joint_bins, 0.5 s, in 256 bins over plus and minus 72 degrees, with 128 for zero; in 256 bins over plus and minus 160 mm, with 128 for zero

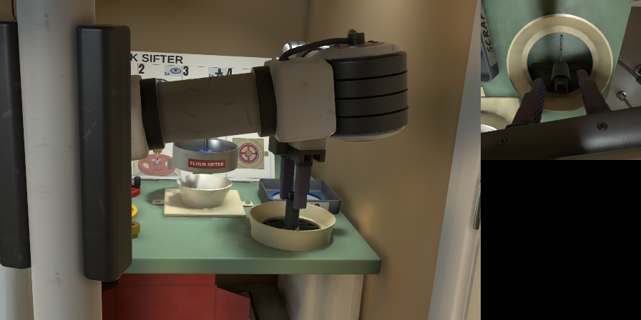R joints 79 99 -90 100 -81 89 -103, 688 -250 929, -1 -1 -100, -83 -55 1, 42. Torso joints 619. Base. Camera -232 -350 1221, 95 20 -25, 22 -97 6

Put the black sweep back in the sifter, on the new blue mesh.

127 127 126 128 127 127 128 6 128 128 128 128
